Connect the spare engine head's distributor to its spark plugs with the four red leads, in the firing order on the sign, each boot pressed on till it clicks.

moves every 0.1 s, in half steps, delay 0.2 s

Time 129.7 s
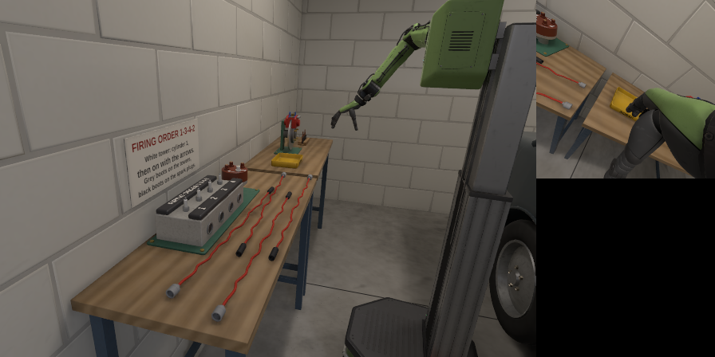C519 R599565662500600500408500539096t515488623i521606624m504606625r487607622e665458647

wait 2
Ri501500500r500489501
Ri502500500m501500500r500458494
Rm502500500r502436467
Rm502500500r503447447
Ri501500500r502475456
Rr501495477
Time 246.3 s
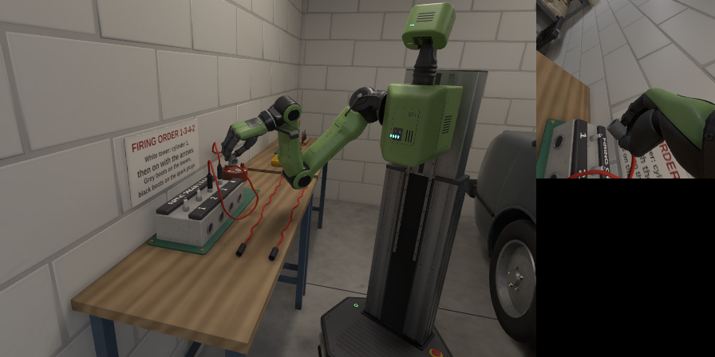C519 R472559491445581520431469435005t514538623i524561625m507554625r490543556e526585538

R482466600517524514500t503513496i499492497m499492496
R479466601517526514500t503509498i499493498m499493497
R479466601517528514500
R481472602517530514500t502510497
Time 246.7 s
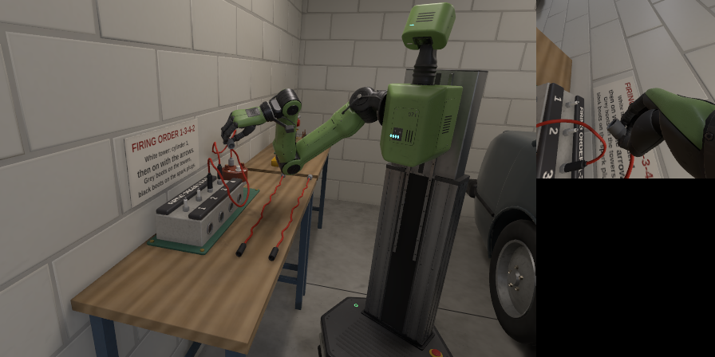C519 R469552510442573537425470442006t514537623i524562626m507554625r490543556e522579552

R484478602519530512500
R488494600522530507500
R491512595525528504500
R499534586527526498500
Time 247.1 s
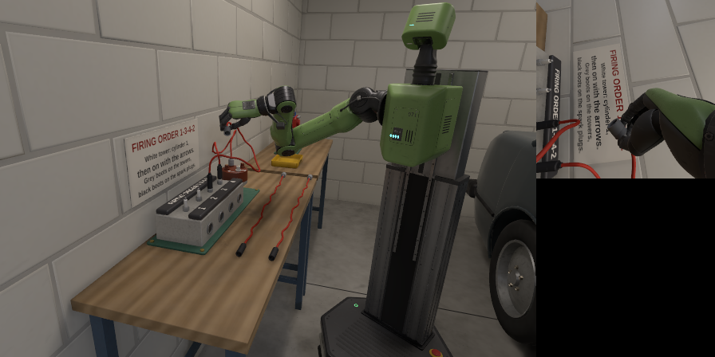C519 R464545534447561559416469456006t514537623i524562626m506554626r490543556e521562578

R506554576531522494500t503514496i498490497m499492496
R515572568531518489500t503516494i498489496m499490495
R520582562531516486500t503519493i498488496m499489494
R525588558528514484500t504522491i498486495m499488493e518466529
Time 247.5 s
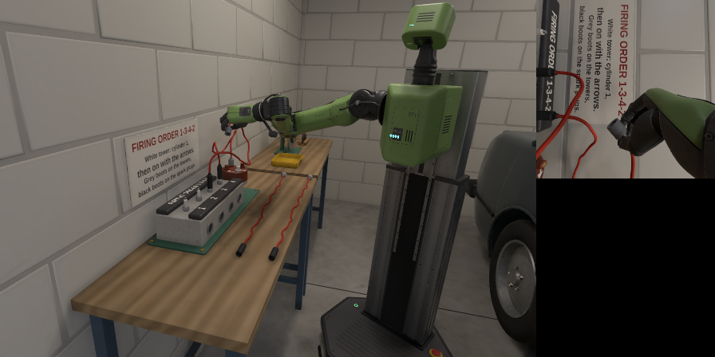C519 R465552550458549576409477465006t514537623i524562626m506554626r490543556e524552591

R527590557524512483500t504524490i498485495m499486493e515472522
R521586557515512484500t504525489m499486492e516482518
R511584554508514486500t504525489e516508512
R479560537495512493500t503526489i497484494m495485492
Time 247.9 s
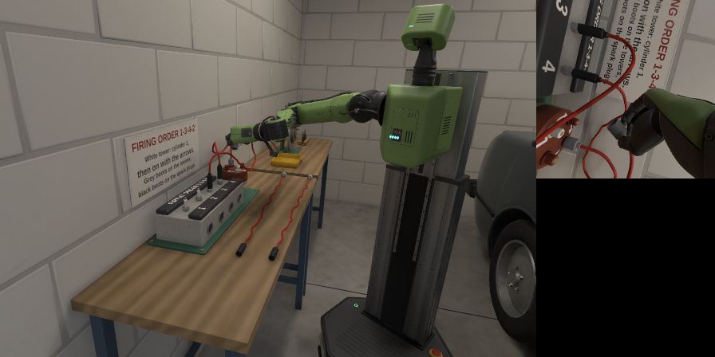C519 R470568564470536588405492471006t514537623i524562625m507554626r490543556e528542598

R452538516486506499500
R444516499484500500500
R454506494488498499500
R474500495
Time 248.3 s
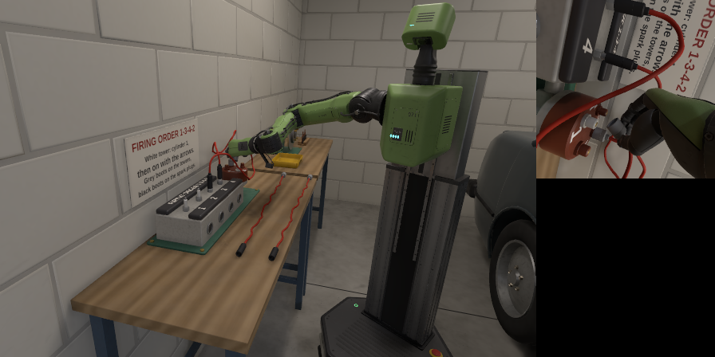C519 R465582572479539589402497478006t515537623i524562626m510554626r490543556e530548599

Rt502519493i498487496m496488494
R500500497t501511496i499491497m496492496
Rm497492496
R501500498500498500500
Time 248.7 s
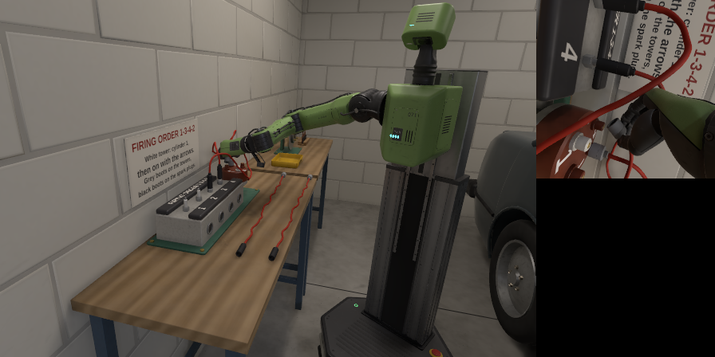C519 R460583571479543588403497478006t515537623i524562626m509554626r490543556e530551598

hold
R500498500503498500500
R500498500510492497500
R500498500519484495500
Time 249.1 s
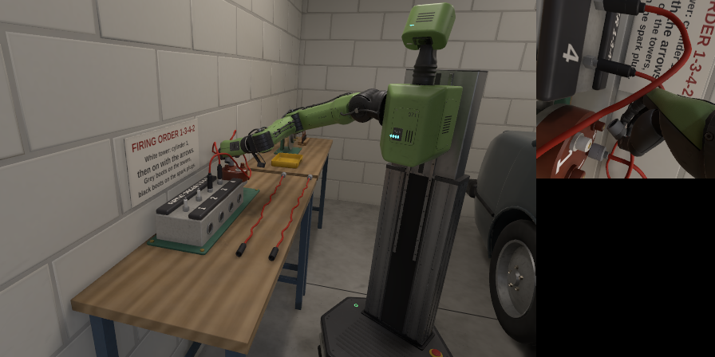C519 R460583571478543588403497477006t514536623i524561626m506553626r490543556e530550598

R502498501523478493500
R501500498526476493500
R500500497526478490500
R498500499526482490500t503515495i498490497m499491495
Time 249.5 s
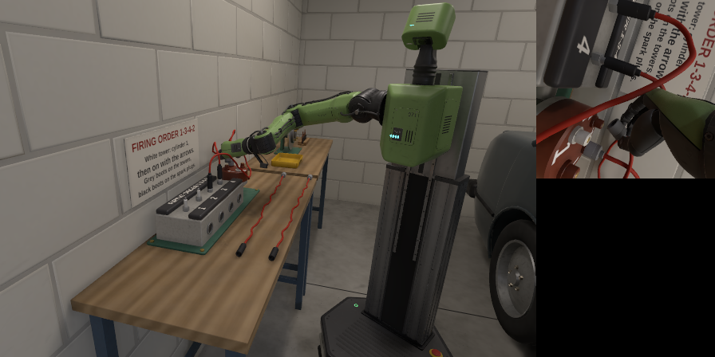C519 R460582571468532589406504465006t514536623i524561626m506553626r490543556e529540600

R500500500523486493500t503513496i498491497m499492496
R502500501520486498500t503514496
R501502498520488500500t503517495i498490497m499490495
R501502496520488500500t503519493i498488496m499489494
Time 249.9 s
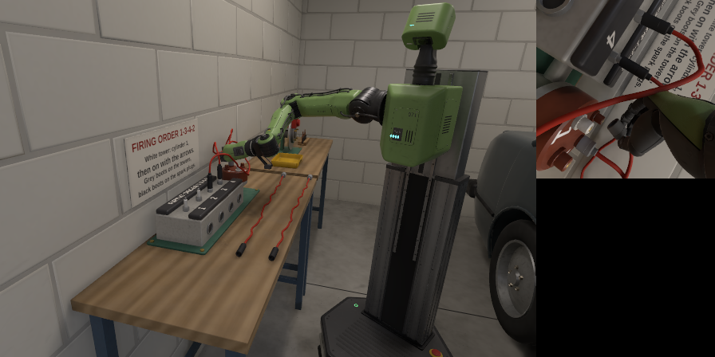C519 R460581571458518589412517456006t514536623i524561626m506553626r490543556e525530598

R501504496524488496500t504522492i498487496m499488494
R500504497526488493500t504524490i498485495m499486493
R500506500518492494500t505527488i498484494m499485491
R500508500508496496500
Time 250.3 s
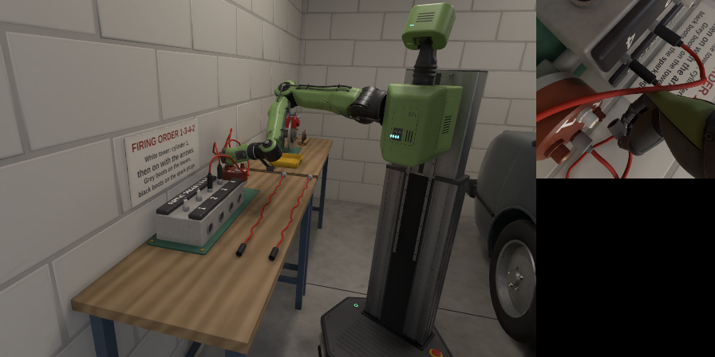C519 R459582571451506587416523451006t514537624i524562626m506553626r490543556e520522592

R502506501t504524490i497486495m498486492
Rt505525489i497485494
Rt504523491i497486495
Rt502515495i499490497m498490495
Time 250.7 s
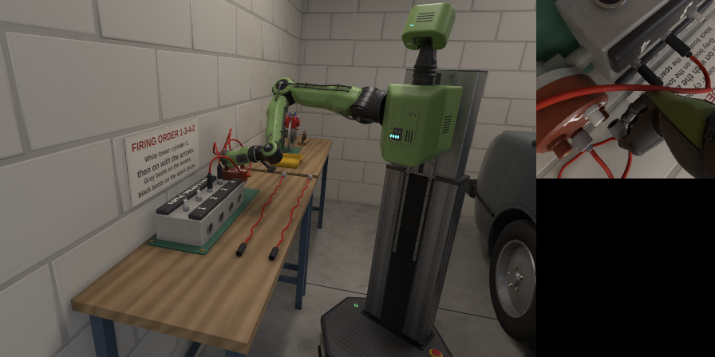C519 R459583571448500585419530450005t513537624i524561626m506554626r490543556e518519589

R500500500502500501500t502512496i499491497m497492496
R502502501505498507500
R500504503509498512500t502514496m499491496
R500504503510496516500t503517495i498489497m499490495
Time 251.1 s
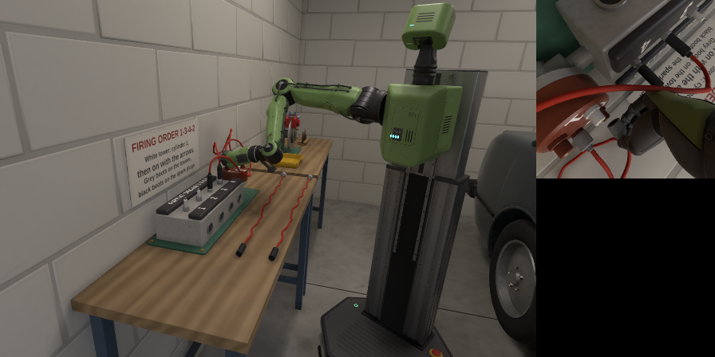C519 R459583571448500585419530450006t514537624i524562626m507554626r490543556e517519589

R500504503510496516500t503520493i498487496m499489494
R500504503507496511500t503522491i497486495m498487493
R500506503t504525489i497484494m499485492
R502508501t505527488i497483494m500484491
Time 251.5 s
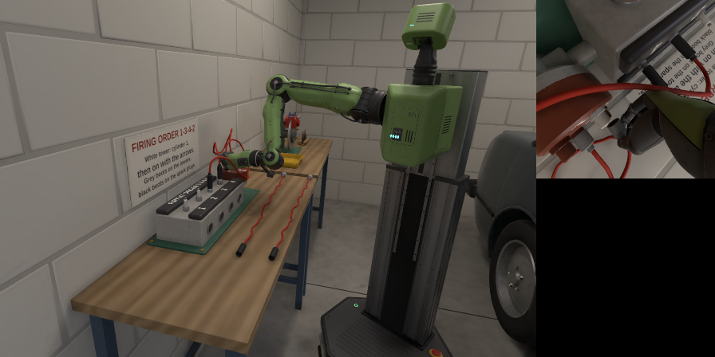C519 R459583571446489584417525450006t514537624i524562626m506553626r490543556e511516577

R502508501500498500500t505524490i498485495m501486493
R500510500t503516495i498489497m500490495
R500512500501498498500t503512496i498491497m501492496
R500512500500498497500t504516495i498490497m502491495
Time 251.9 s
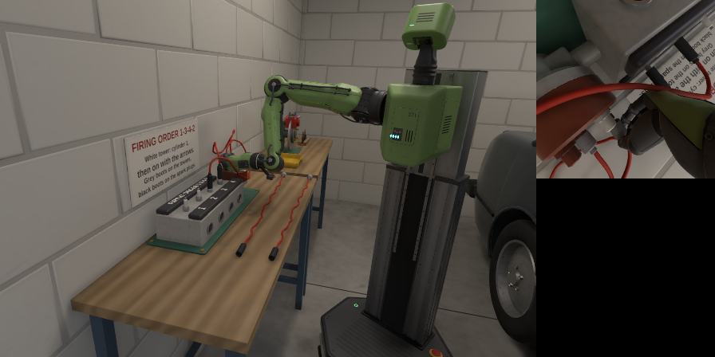C519 R459585572445487583417523449005t513537624i524561626m503553626r490543556e509517574

R501512498498498496500t503519493i498487495m500489494
R501510498t503522492i498485495m499488494
R501506498498500496500t504524490i498484494m499486492
Rt504527489i498483494m499485492
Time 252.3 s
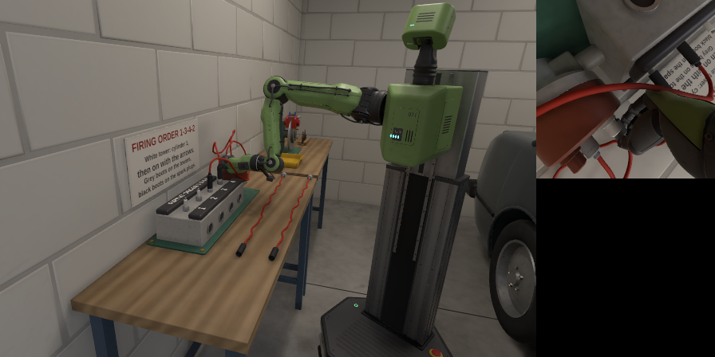C519 R459587572444488582418524448006t514537624i523562627m506553626r490543556e509517573

R503504500t505528487i498482493m499485491
Rm499485491
R504502498500500500500
R505500497499500502500
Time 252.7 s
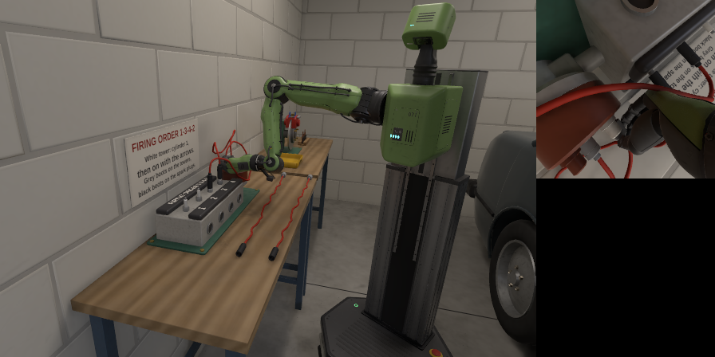C519 R459587572444490582418525448005t515537624i524561626m508553626r490543556e509517573

R505502497t504528488
R505502497
R505502497500500497500
hold
